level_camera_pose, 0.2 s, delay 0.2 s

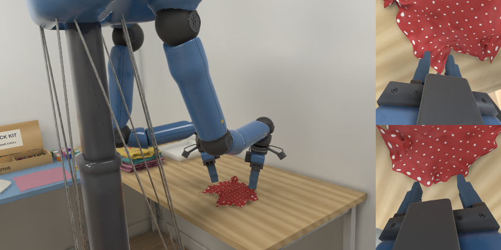R 217 508 1282, -20 98 4, 21 0 98, 73. L 72 508 1358, 21 98 0, -4 0 -100, 33. Base. Camera 1368, -1 20 98, 100 7 0
R554627570480598504521500598073 L518627589521598500496500400033 B500500500

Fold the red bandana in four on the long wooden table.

R553628574479598501503500600073 L519628585520598505523500403029
